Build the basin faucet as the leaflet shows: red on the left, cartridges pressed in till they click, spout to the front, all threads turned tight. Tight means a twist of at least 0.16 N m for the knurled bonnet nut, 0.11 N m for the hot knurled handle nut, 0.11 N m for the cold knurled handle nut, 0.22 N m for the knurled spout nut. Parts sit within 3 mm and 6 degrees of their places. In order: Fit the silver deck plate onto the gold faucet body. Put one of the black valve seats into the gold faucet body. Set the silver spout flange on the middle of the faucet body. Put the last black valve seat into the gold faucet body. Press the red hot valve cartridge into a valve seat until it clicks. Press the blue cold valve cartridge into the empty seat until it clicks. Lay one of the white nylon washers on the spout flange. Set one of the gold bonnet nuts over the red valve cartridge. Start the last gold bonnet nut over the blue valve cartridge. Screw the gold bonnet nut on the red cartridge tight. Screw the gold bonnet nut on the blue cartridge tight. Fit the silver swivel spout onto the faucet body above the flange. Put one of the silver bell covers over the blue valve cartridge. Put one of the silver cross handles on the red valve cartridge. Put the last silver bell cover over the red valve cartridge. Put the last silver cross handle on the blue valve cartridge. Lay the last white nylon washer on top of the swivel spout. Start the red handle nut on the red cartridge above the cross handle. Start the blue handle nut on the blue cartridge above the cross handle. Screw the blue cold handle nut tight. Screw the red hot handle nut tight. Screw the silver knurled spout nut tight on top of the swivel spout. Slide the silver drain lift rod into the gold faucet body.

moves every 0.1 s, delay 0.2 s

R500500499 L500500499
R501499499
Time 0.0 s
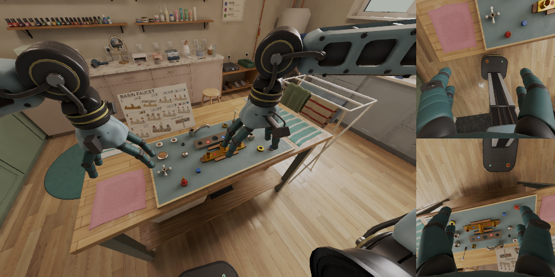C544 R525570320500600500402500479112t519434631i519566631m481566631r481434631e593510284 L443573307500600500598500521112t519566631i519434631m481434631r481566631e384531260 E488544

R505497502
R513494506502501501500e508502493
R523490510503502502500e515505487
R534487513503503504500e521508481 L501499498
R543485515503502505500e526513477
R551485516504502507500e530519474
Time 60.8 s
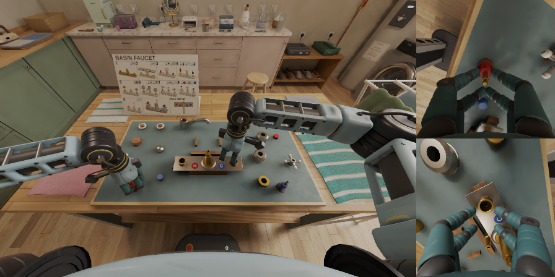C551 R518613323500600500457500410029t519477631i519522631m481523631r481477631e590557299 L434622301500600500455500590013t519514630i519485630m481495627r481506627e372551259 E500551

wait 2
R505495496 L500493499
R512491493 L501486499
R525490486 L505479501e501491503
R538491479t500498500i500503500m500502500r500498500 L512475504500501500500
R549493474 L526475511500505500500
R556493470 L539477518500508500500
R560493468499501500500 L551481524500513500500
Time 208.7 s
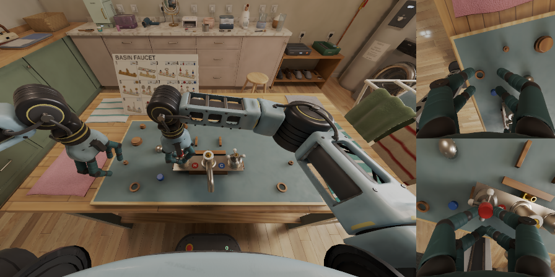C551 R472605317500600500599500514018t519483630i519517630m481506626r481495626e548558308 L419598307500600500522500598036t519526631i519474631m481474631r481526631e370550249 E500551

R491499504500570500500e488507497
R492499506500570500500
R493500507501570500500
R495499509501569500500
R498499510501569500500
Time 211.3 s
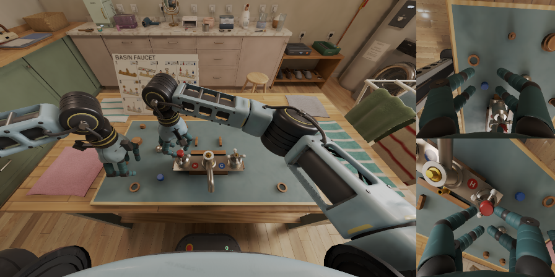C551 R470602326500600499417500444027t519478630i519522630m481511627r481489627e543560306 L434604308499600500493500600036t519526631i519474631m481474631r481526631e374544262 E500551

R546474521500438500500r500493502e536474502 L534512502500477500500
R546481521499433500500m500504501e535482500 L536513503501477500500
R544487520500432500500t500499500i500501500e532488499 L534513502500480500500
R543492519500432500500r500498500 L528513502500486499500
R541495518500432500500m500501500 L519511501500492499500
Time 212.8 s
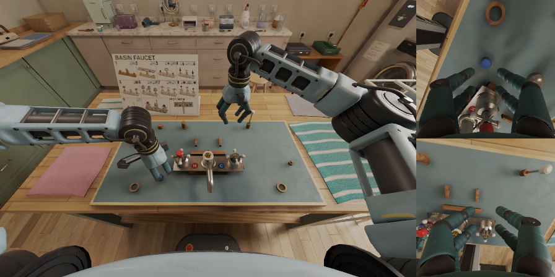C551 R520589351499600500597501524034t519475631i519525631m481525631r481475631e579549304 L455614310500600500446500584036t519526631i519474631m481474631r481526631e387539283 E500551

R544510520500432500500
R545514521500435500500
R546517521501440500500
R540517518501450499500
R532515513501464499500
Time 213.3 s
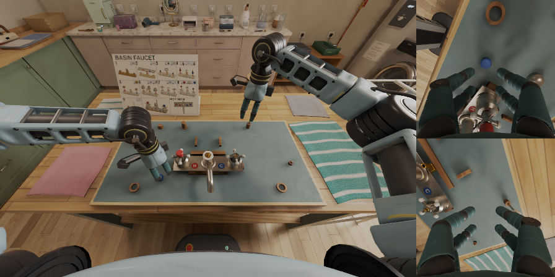C551 R540593361499600500523501597034t519475631i519525631m481525631r481475631e587551300 L455614310500600500446500584036t519526631i519474631m481474631r481526631e387539283 E500551

R521510509501478499500
R512506505500489500500
R506503502500495500500
hold
hold
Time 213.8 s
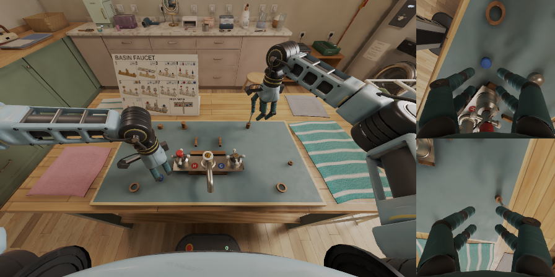C551 R551598366499600500480500598034t519475631i519525631m481525631r481475631e589553299 L455614310500600500446500584036t519526631i519474631m481474631r481526631e386539283 E500551

hold
L500509499
R500499499 L499518499
L499526499
L499527499
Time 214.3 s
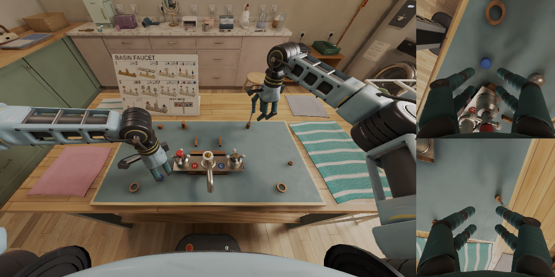C551 R552598366499600500479500598034t519475631i519525631m481525631r481475631e589553299 L455617310500600500446500584036t519526631i519474631m481474631r481526631e387540283 E500551

L500522498
L500514498
hold
L500502499
hold
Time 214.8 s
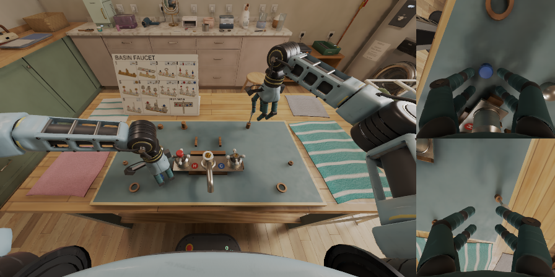C551 R552598366499600500479500598034t519475631i519525631m481525631r481475631e589553299 L455625310500600500446500584036t519526631i519474631m481474631r481526631e388544285 E500551

Lt500494500i500506500m500506500r500494500
Lt500488500i500512500m500512500r500488500
Lt500488500i500512500m500512500r500488500
Lt500496499i500508498m500507498r500493498
Lt500491496i500516493m500514494r500486494
Lt500485493i500526487m500521489r500479489
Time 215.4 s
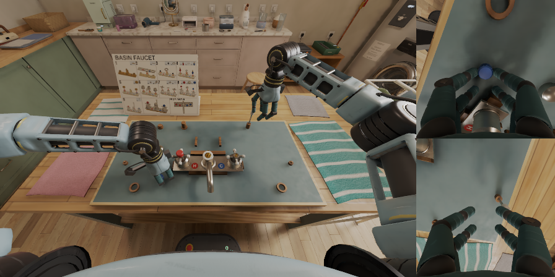C551 R552598366499600500479500598034t519475631i519525631m481525631r481475631e589553299 L455626310500600500446500584021t519518632i519481632m481483631r481516631e388544285 E500551

Lt500483492i500526487m500521489r500479489
Lt500481492i500527487m500516492r500484492
Lm500514493r500486493
Lt500482493
hold
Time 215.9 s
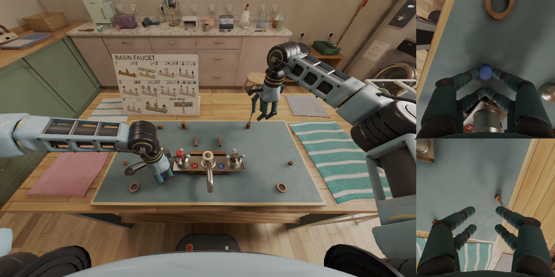C551 R552598366499600500479500598034t519475631i519525631m481525631r481475631e589553299 L455626310500600500446500584018t519517630i519483631m481494627r481505627e388544285 E500551

hold
L500493499
L501484499
L503470500500497500500
L506457500500494500500
L512447502500489500500
L521442504500485500500e514473506
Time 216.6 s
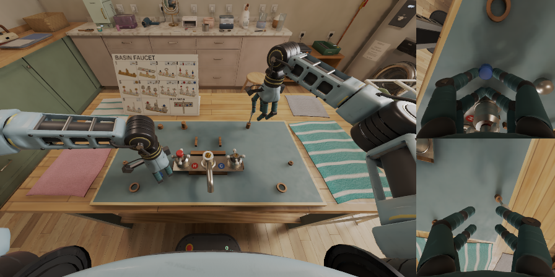C551 R552598366499600500479500598034t519475631i519525631m481525631r481475631e589553299 L456617310500600500444500583018t519517630i519483631m481494627r481505627e387541284 E500551

L533444507499482500500e526470515
L544450509499481500500
L555462511499479500500
L562472512500478500500
L567483513500477500500
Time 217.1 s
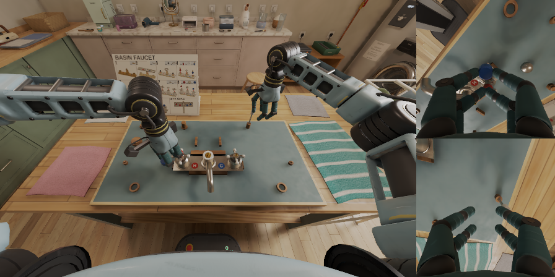C551 R552598366499600500479500598034t519475631i519525631m481525631r481475631e589553299 L470595314500600500425500566018t519517630i519483631m481494627r481505627e398529290 E500551

L568491514500477499500
L569497514501477499500
L569499514501478499500
L569500514501479499500
L567504513501481499500
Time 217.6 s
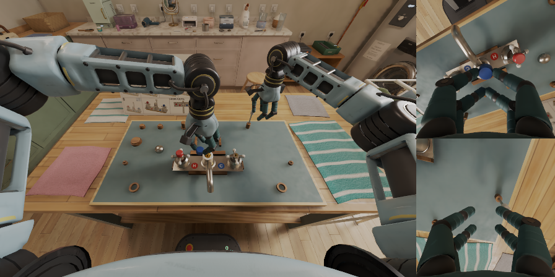C551 R552598366499600500479500598034t519475631i519525631m481525631r481475631e589553299 L498590320498600499407499537018t519517630i519483631m481494627r481505627e426525300 E500551

L558514511501484498500
L545525509501488498500
L528529505501492498500
L513526502502495499500
L504519500
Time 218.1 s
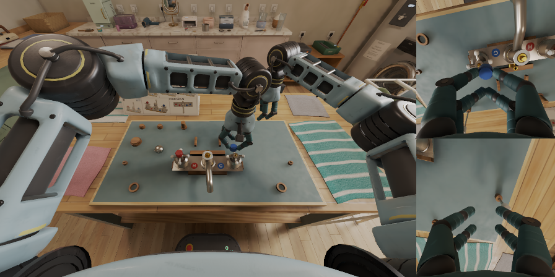C551 R551598366499600500479500598034t519475631i519525631m481525631r481475631e588553299 L521597325499600498401499516018t519517630i519483631m481494627r481505627e449530302 E500551

L501512499
L500506499
hold
hold
hold
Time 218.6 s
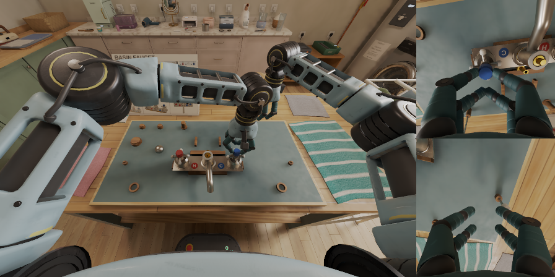C551 R552598366499600500479500598034t519475631i519525631m481525631r481475631e589553299 L522602326499600500401499514018t519517630i519483631m481494627r481505627e451532303 E500551

hold
hold
L498499499
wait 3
L499501499
L499502499
L499503499
L499503498
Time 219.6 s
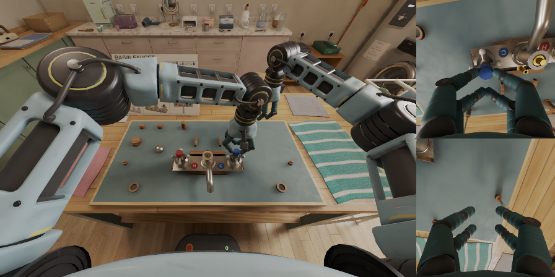C551 R552598366499600500479500598034t519475631i519525631m481525631r481475631e589553299 L522602326500600500401500514018t519517630i519483631m481494627r481505627e450532303 E500551

L499504498
L499504498500504500500
L502503498500523500500
L505501497500545500500
L507500494500561500500t500483494i500528486
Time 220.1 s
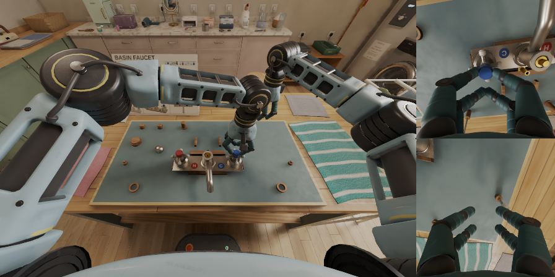C551 R552598366499600500479500598034t519475631i519525631m481525631r481475631e588553299 L522604326499600500402499517018t519517630i519483631m481494627r481505627e451534303 E500551

L507500492500568500500
L506500491500570500500
L504500489500570499500
L502500488500570499500
L500500488500570500500
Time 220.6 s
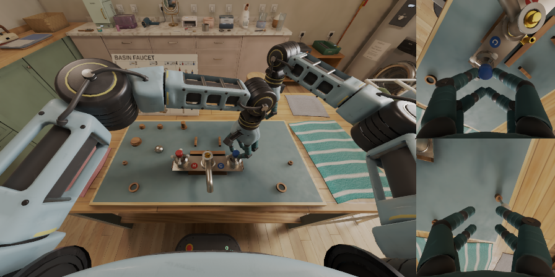C551 R551598366499600500479500598034t519475631i519525631m481525631r481475631e588553299 L525604323499600500453500588018t519517630i519483631m481494627r481505627e452537304 E500551

L497500488500569500500
L495500488500569500500
L493500490500569500500
L491500491500570500500
L490500492500570500500
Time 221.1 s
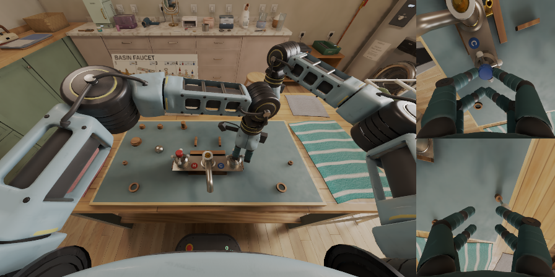C551 R551598366499600500479500598034t519475631i519525631m481525631r481475631e588553299 L526604319500600500543500590018t519517631i519483631m481494627r481505627e451539305 E500551

L488500494499570500500
L488500497499569500500
L488500499500569500500
L488500501500570500500e490504502
L488500503500570500500e489502501
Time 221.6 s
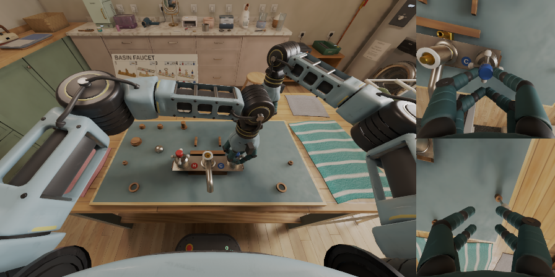C551 R552598366499600500479500598034t519475631i519525631m481525631r481475631e588553299 L521605316500600500600500498018t519517631i519483631m481494627r481505627e445542306 E500551

L490500506500570500500
L491500507500569500500
L493500509500569500500
L495500510500570500500
L498500510500570500500
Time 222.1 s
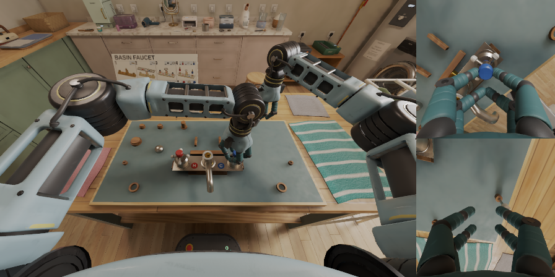C551 R552598366499600500479500598034t519475631i519525631m481525631r481475631e589552299 L518604318500600500557500418018t519517631i519483631m481494627r481505627e442543307 E500551

L500500510500570500500
L502500509500570500500
L504500508500566500500
L503500505500547500500
L501500502
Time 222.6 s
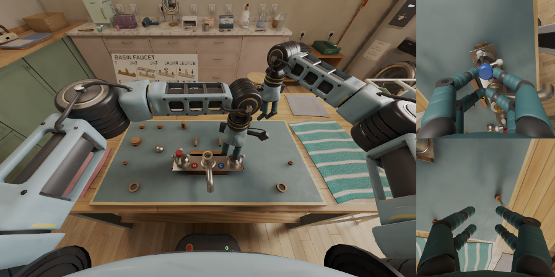C551 R552598366499600500479500598034t519475631i519525631m481525631r481475631e589552299 L517604323500600500458500409018t519517631i519483631m481494627r481505627e443546307 E500551

hold
hold
hold
hold
Lt500491497i500515495m500507497r500493497
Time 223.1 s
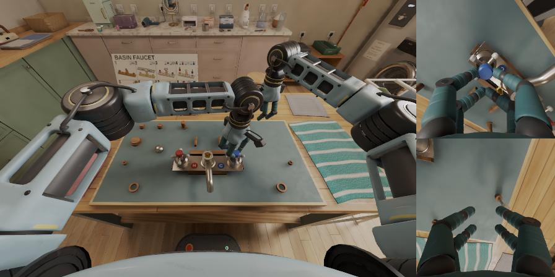C551 R552598366499600500479500598034t519475631i519525631m481525631r481475631e588552299 L518604324500600499426499433019t519517631i519482631m481494627r481506627e444547307 E500551

Lt500501500i500499500m500501500r500501500
Lt500502500i500498500m500498500r500502500
Lt500504500i500496500m500496500r500504500
Lt500506500i500495499m500490501r500510501
Lt500506500i500494500m500488503r500512503
Lt500503500i500498500m500488503r500512503
Lr500509502
Lt500499500m500494501r500506501
Lm500497501r500503501
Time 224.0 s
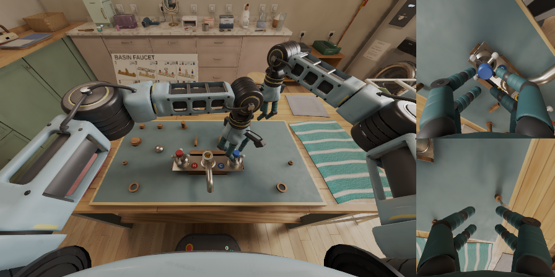C551 R552598366499600500479500598034t519475631i519525631m481525631r481475631e589552299 L518605324500600499426499433032t519524631i519476631m481481630r481519630e444547307 E500551

L499495499m500498501r500502501
L498487499
L493481499500488500500
L485482499500467500500
L478486500501448500500t500502500i500498500m500498500r500502500
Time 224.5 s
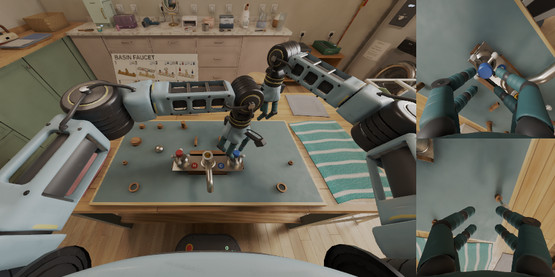C551 R552598366499600500479500598034t519475631i519525631m481525631r481475631e589552299 L518602324500600500426499433031t519524631i519477631m481477631r481523631e443545307 E500551

L475492500500437500500
R496499495500499500500 L475496500500433500500t500501500
R492499488500497500500 L477498500500431500500e479491498
R486499479500492500500 L479499500500430500500
R481498470500486500500 L480499499500430500500
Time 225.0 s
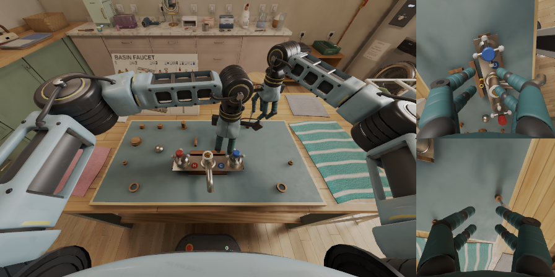C551 R551598366499600500479500598034t519475631i519525631m481525631r481475631e589552299 L510598325500600500487500401034t519525631i519475631m481475631r481525631e436543307 E500551

R477498466500481500500 L481499498500430500500
R477498465500478500500 L482499499500431500500
R478499467500476500500 L482499500499431500500
R479499468499476500500 L482499500499431500500
R479499469499476500500 L483499499499430501500e488492496
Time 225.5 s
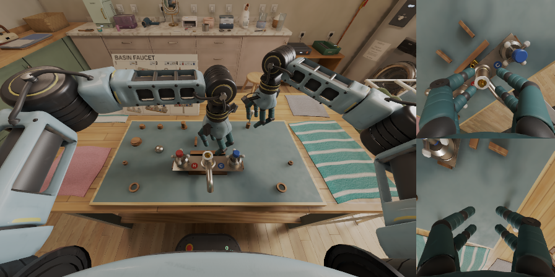C551 R544598355499600500459499591034t519475631i519525631m481525631r481475631e593553296 L502598325501600501579500438034t519525631i519475631m481475631r481525631e428539305 E500551

R479498469499476500500 L483499499500430501500e488490495
R479498469499476500500 L483499499500431501500e488490495
R479498468499476500500 L483499499500431500500e487490494
R477499467499476500500 L483498500500431500500e487491494
R476499464499477500500 L483499500500431500500
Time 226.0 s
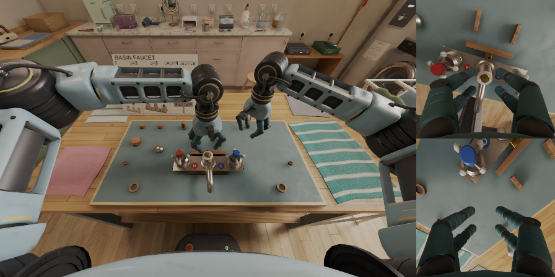C551 R534597340500600500427500569034t519475631i519525631m481525631r481475631e595554295 L494598325500600500589500546034t519525631i519475631m481475631r481525631e420535303 E500551

R477500466499481500500 L483499499500430500500
R481501472499486500500 L483499499500430500500
R487503481500492500500 L482498499499431500500
R493505489 L481499500499431501500
L481499500499431501500e489490492
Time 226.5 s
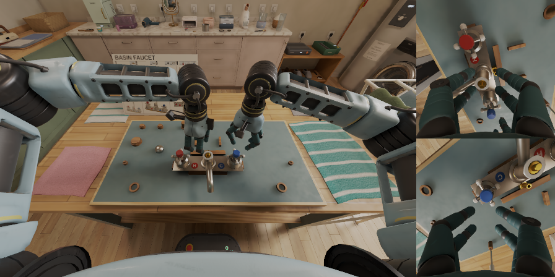C551 R525597327500600500411500545034t519475631i519525631m481525631r481475631e594554296 L487597325501600501505499600034t519525631i519475631m481475631r481525631e415532300 E500551

L480499500500430501500e488489491
L479498499500431500500e487488489
L477498499500431500500
L476500499500438500500
L477502500500449500500
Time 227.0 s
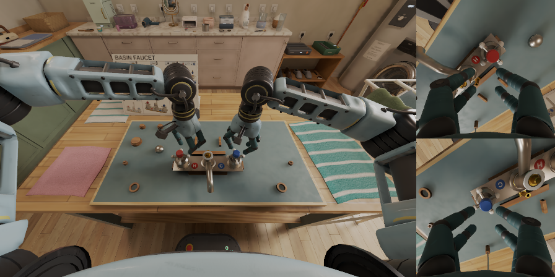C551 R524599325500600500410500544034t519475631i519525631m481525631r481475631e594555296 L480597326500600500423500564034t519525631i519475631m481475631r481525631e410528297 E500551

R500500499 L482504500500465500500
L489504499
L495504499
hold
hold
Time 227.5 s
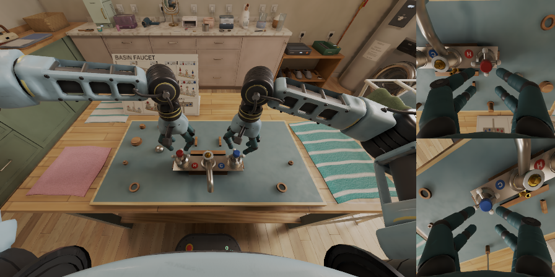C551 R524599325500600500410500544034t519475631i519525631m481525631r481475631e594555296 L471598326500600500400500500034t519525631i519475631m481475631r481525631e404526293 E500551

L500500499500500500500
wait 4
L501499499
hold
hold
hold
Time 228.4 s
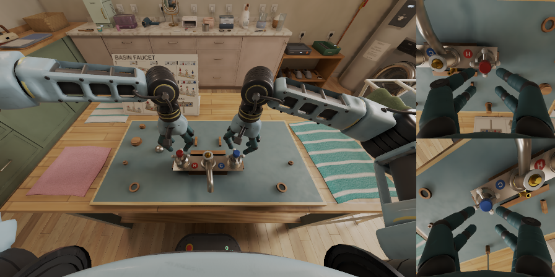C551 R524599325500600500410500544034t519475631i519525631m481525631r481475631e594555296 L471599326500600500400500499034t519525631i519475631m481475631r481525631e404526293 E500551

R499505499 L500505499
R499510498 L501510499
R500513498 L501513499
R500512499 L501512499
R500509499 L500509498
R500506499 L499506498
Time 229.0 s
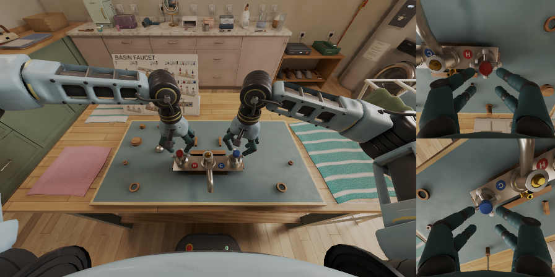C551 R524602325500600500410500544034t519475631i519525631m481525631r481475631e594556296 L471601326500600500400500499034t519525631i519475631m481475631r481525631e405527293 E500551

L499503499
hold
hold
Rt500506500i500494500m500494500r500506500 Lt500495500i500506500m500506500r500494500
Rt500503499i500497499m500498499r500503499 Lt500497500i500503500m500503500r500498500
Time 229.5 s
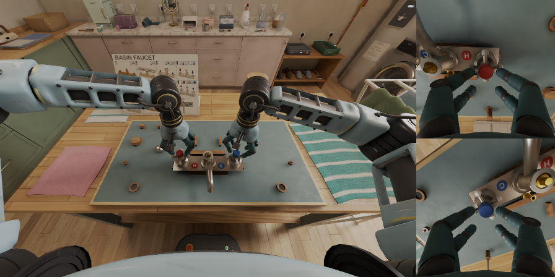C551 R524604325500600500410500544034t519475631i519525631m481525631r481475631e594557296 L471604326500600500400500499034t519525631i519475631m481475631r481525631e405529294 E500551

Rt500508498i500488497m500489497r500512497 Lt500493498i500512497m500511497r500489497
Rt500505500i500495500m500495500r500505500 Lt500496500i500505500m500505500r500495500
Ri500499501m500497501 Li500504500
Rt500497501i500502501m500499502r500502502 Lt500502501i500498501m500502501r500498501
Rt500497500i500502500m500497501r500503501 Lm500503501r500497501
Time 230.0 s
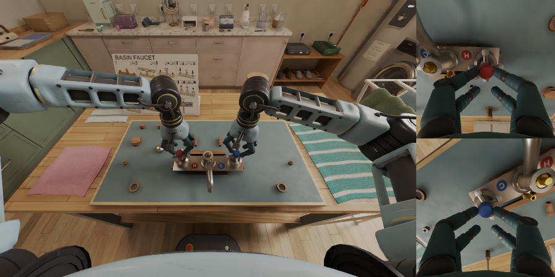C551 R524604325500600500410500544022t519482631i519520631m481517630r481483630e594557296 L471604326500600500400500499022t519519631i519481631m481483630r481517630e405529294 E500551

Rt500503499i500496499m500498499r500502499 Lt500498499i500503499m500502499r500498499
Rt500511497i500484495m500488495r500512495 L500500499t500490497i500514495m500512495r500489495
Rt500518494i500475490m500479490r500520490 Lt500484494i500524490m500520490r500480490
Rt500519492i500472487m500477488r500523488 Lt500482493i500527487m500523488r500477488
Rm500484491r500516491 Lm500516492r500484492
